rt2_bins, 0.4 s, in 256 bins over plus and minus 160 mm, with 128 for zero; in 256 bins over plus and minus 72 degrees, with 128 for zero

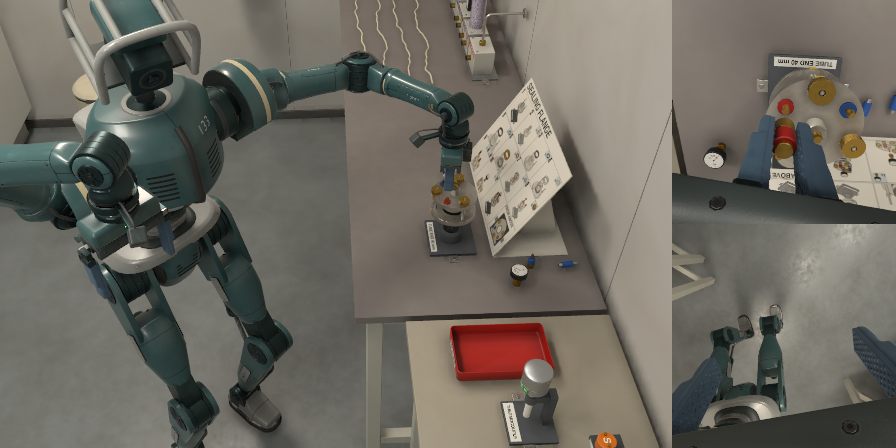R 388 -278 543, 0 0 -100, 0 -100 0, 110. L 416 515 225, 0 0 -100, -56 83 -1, 17. Base. Camera 1142 -597 1337, -51 51 -69, 73 69 -3

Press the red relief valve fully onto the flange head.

0 128 128 128 128 128 128 0 128 129 119 128 128 128 255 128 128 128
